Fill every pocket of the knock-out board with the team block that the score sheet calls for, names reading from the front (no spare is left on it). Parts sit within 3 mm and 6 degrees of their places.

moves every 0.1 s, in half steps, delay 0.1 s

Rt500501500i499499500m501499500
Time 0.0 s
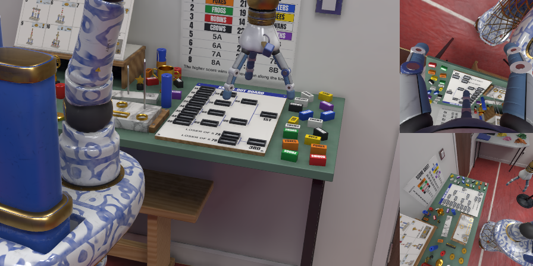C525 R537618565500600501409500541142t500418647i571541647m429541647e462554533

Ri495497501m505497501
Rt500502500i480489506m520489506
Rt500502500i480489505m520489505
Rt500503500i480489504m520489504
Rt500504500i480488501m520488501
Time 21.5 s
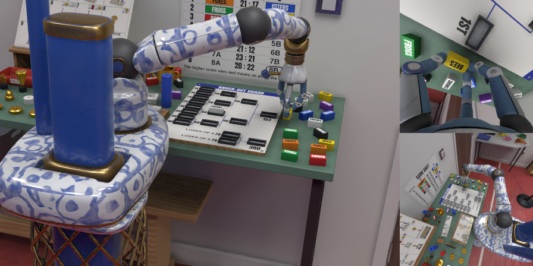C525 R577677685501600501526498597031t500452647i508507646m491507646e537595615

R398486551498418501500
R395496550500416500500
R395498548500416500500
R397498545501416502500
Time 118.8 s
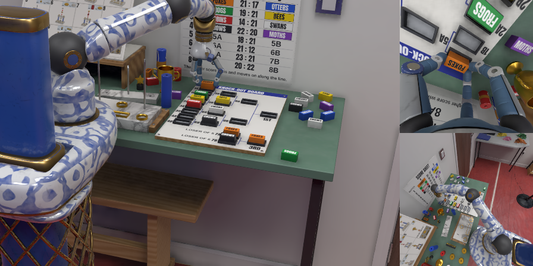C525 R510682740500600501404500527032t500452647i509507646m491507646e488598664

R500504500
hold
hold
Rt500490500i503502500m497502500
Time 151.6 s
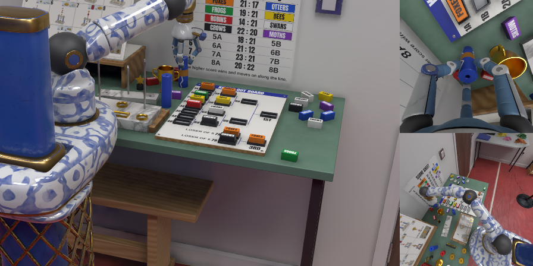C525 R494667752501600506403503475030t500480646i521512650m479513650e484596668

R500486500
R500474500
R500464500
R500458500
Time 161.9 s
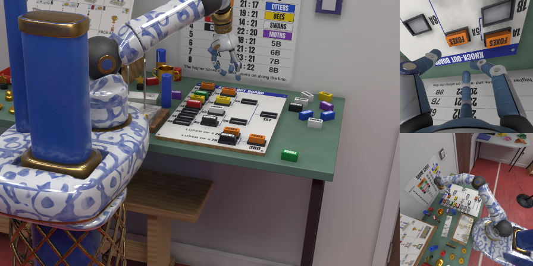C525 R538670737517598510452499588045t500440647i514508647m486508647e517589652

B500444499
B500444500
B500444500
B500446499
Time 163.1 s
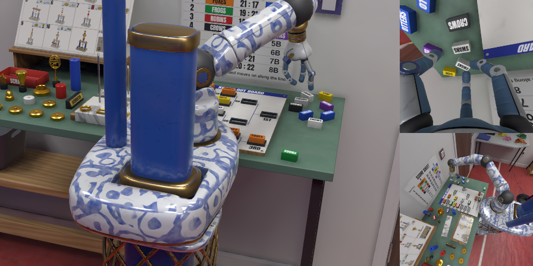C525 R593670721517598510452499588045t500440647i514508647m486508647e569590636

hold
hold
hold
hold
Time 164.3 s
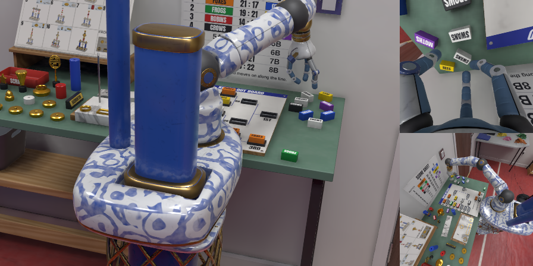C525 R597673732516598510452499588045t500440647i514508647m486508647e564602650

R506514519
R503506507503498497500
R502502504
hold
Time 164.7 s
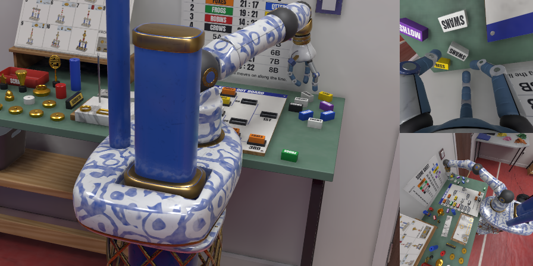C525 R598677736517598510452499587045t500440647i514508647m486508647e562605652

hold
R499512498
R498526496
R499534498
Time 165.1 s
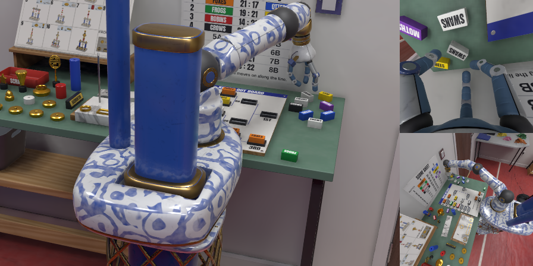C525 R598678736518598511451499587045t500440647i514508647m486508647e563606652

R500532500
R500526500
R500516500
R500506500
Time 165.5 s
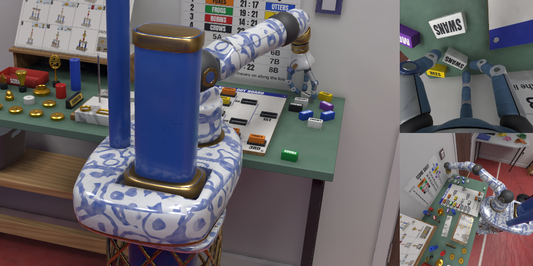C525 R598685736518598511451499587045t500440647i514508647m486508647e563608652

hold
hold
Rt500512500i495497498m505497498
hold
Rt500512500m505497499
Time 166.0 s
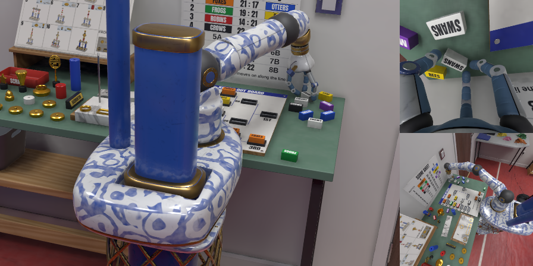C525 R598685736518598511451499587042t500443647i513508646m487507647e563609652

Rt500512499i496497499m505497499
Rt500512499
Rt500513498m505496497
Rt500513498m504495497
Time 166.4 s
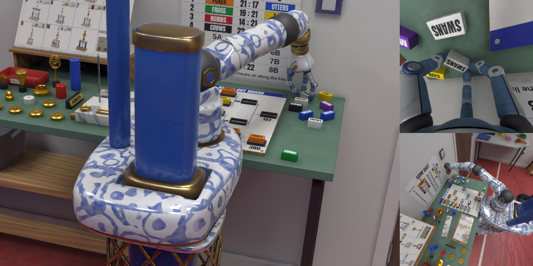C525 R598685736518598511451499587033t500452647i510508646m491507647e563609652

Rt500513498i498496499m503495498
Rt500513498m501494498
hold
hold
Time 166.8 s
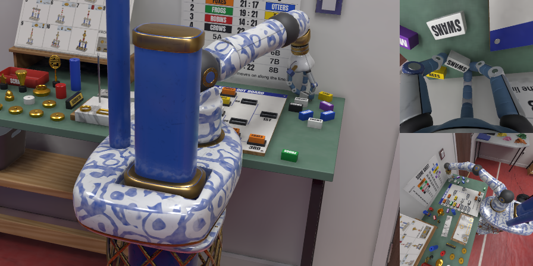C525 R598685736518598511451499587032t500453647i510509647m492508646e563609652

R492488497
R481472491500496500500
R454450478501490502500
R424434464501484502500
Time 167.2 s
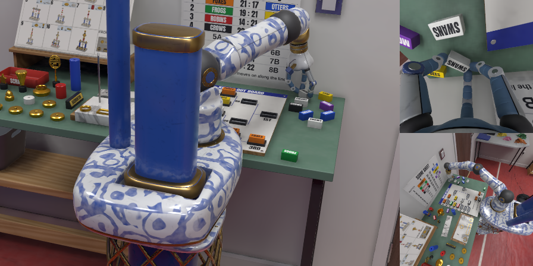C525 R596682735518598511450499587032t500453647i510509647m491509646e564605650

R397428452500478500500
R382438445498474501500
R375462444499472503500
R376484441498472505500
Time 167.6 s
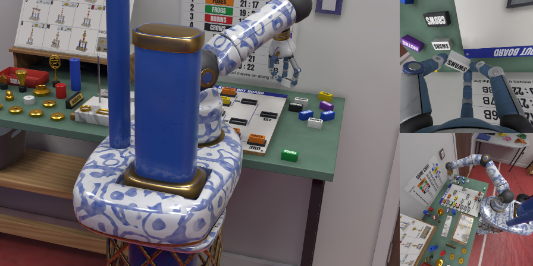C525 R573667724516597515436499577032t500453647i509509647m491509646e566581635

R376494441497472503500e484446468
R374498442499472503500e477450477
R374500442499472503500
R376500441497472503500
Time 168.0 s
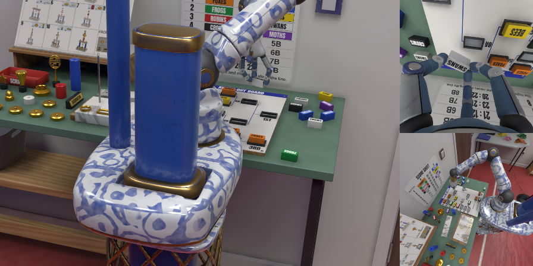C525 R546666711512597519421498562032t500453647i509509647m491509646e562570629

R377498443497472503500
R377500443500474504500
R376510441499474503500
R378520442499472503500
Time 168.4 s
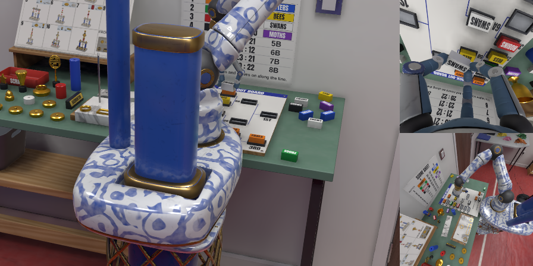C525 R523666700508598520412498547032t500453647i509509647m491509646e557565628

R390538450497474503500
R409550458497480503500
R439542473499486503500
R468526485
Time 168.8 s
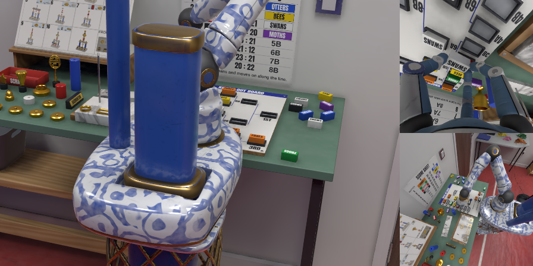C525 R498675688504598520404497530032t500453647i509509647m491509646e549565638

R488512492
hold
R500498500501498502500
hold
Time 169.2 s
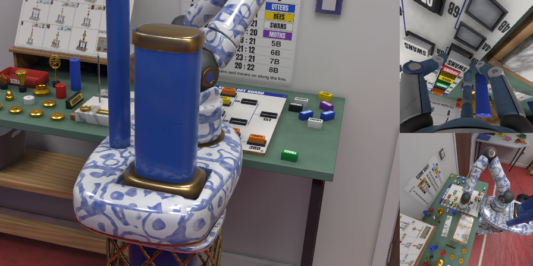C525 R496677687503598520404497528032t500453647i509509647m491509646e548565640

hold
R500500500
R500502500496498502500
R501504497497496503500
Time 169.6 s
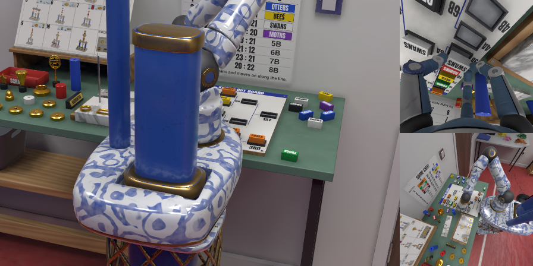C525 R495677687502598520404496527032t500453647i509509647m491509646e549566639

R502508499497496503500
R500510500
R500510500500500500500
R500510500
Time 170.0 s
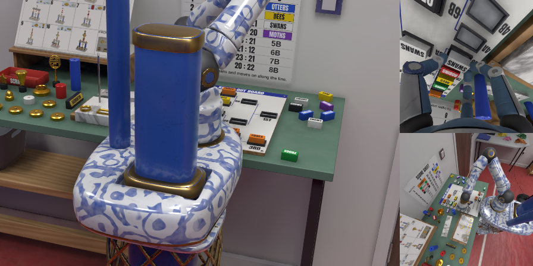C525 R496679686500598519403495525032t500453647i509509647m491509646e550567640

R499510498
R500510500
R498508501
hold
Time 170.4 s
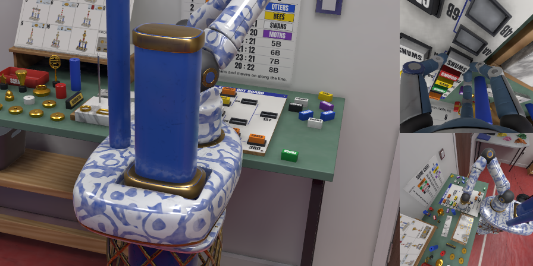C525 R496681686500598519403495526032t500453647i509509647m492508646e550568641

hold
Rt500490500i503502500m497502500
hold
R500500500t500490500
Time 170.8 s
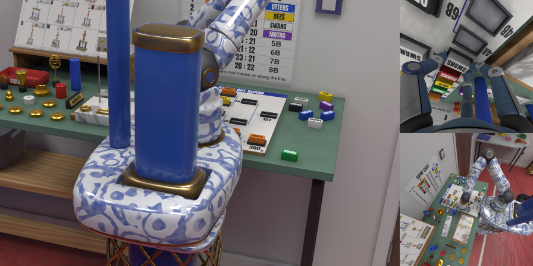C525 R495681686500598519403495525038t500447647i510510647m490509646e550569642

Rt500490499i502500500m497501500
Rt500494500i501498500m498499501
Rt500498500i501498500
Ri501498500m499498500
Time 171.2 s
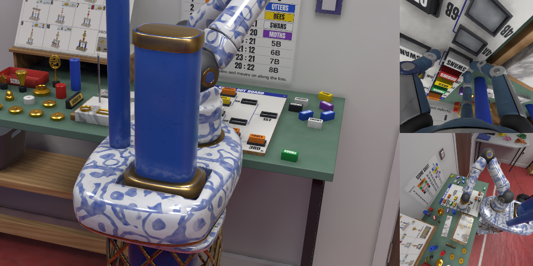C525 R495681686500598519403495525046t500438646i512509647m487510646e550569642

hold
Rt500501500m500499500
hold
hold
R498488501
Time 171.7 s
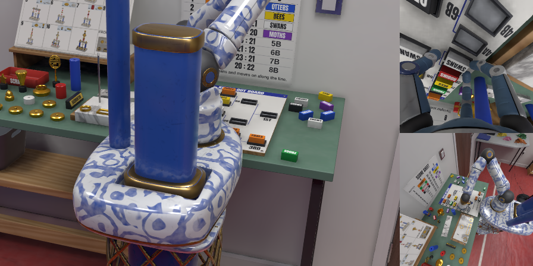C525 R495681686500598519403495525045t500440647i513508647m487508647e550569642

R498474501500502500500
R514454503500512500500
R537440506500526500500
R570438512499546498500
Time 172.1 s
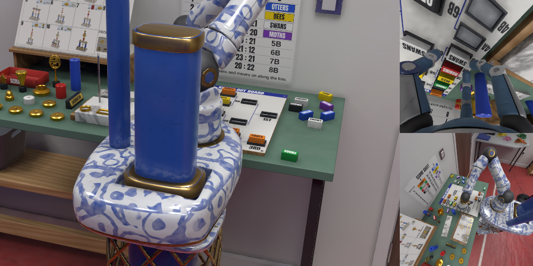C525 R498674687501598519405495531045t500440647i513508647m487508647e551563635

R598446517499566498500
R620468517499578498500
R631488517499584498500
R634498515499588498500
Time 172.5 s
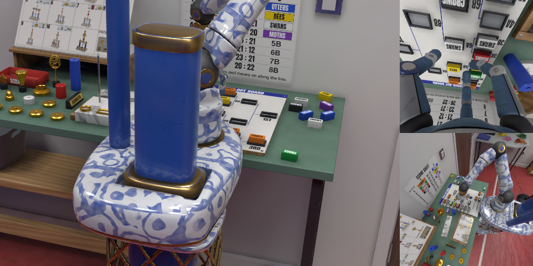C525 R520665690511598515432496573045t500440647i513508647m487508647e553559624

R636500515498588496500
R637500512498586496500
R639500511498586496500
R640500509498586496500
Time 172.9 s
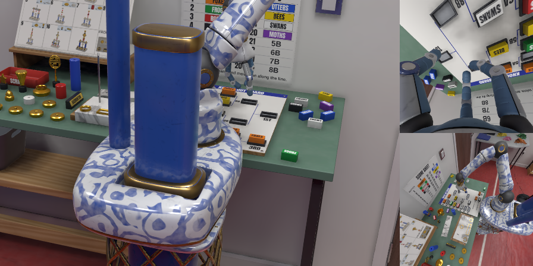C525 R549665694518598504490498600045t500440647i513508647m487508647e557562624

R639504507498586496500
R640518504498586496500e540554518
R637534501498584496500e557582517
R623552499499576498500e559594517
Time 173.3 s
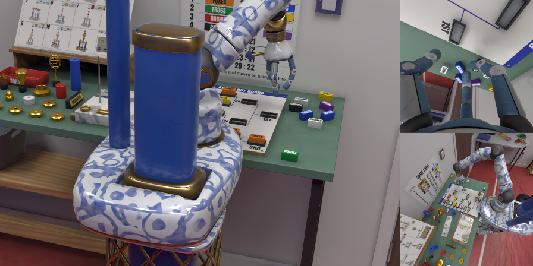C525 R576666695517598492545500589045t500440647i513508647m487508647e563569626

R602560496499564498500e547592515
R568548496498542496500e527564513
R534530499500520496500
R513514499
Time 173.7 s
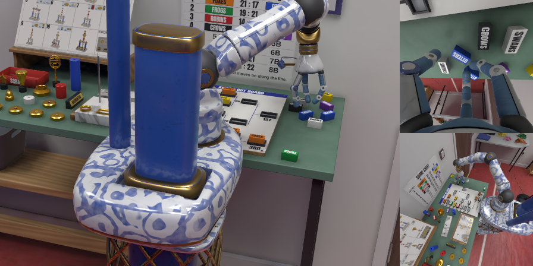C525 R598678694510598483582501558045t500440647i513508647m487508647e573589630

hold
R500502500500500500500
hold
hold
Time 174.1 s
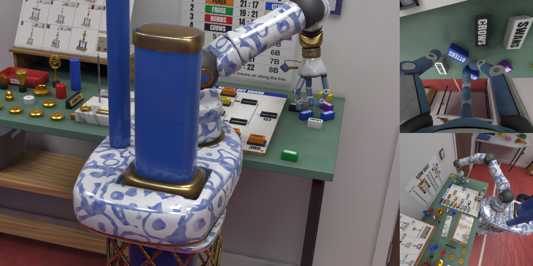C525 R599679694511598483583500556045t500440647i513508647m487508647e573589630

R500508500500502500500
R500518500500504500500
R500524500
R498524501
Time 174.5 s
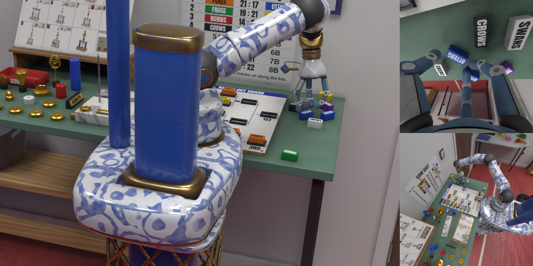C525 R599681694511598483583500555045t500440647i513508647m487508647e574590630

R498518501
R500510500
hold
hold
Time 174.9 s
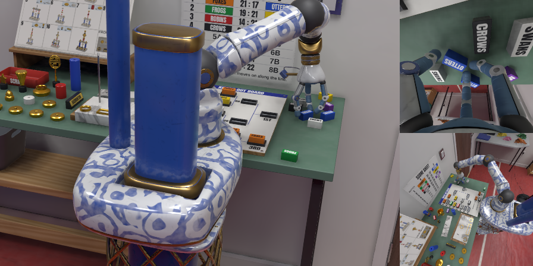C525 R599685694511598483584500555045t500440647i513508647m487508647e574592631

R499500498
hold
Rt500512500i496498499m504497499
Ri495497498m505497498
